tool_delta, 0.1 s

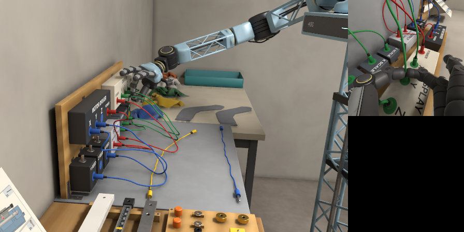R -152 354 1395, -49 42 -77, -4 -89 -46, 0, tips 0 -13 156, 30 96 176, 0 9 158, -30 97 175. Base. Camera 529, 1 30 95, 100 -4 0

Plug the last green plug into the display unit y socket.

R499501500500501500509t500491501i500521488m500509500r500522487 B500500500
